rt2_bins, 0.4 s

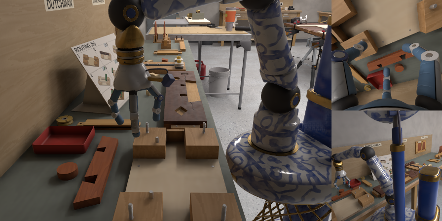R 525 64 160, -3 1 -100, 95 31 -2, 82, tips 0 -55 147, 40 23 146, -40 23 146. Base. Camera 625 645 444, -26 -88 -40, -96 29 -1

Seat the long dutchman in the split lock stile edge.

0 192 90 90 126 131 48 97 128 130 128 128 128 128 128 128 128 128 128 128
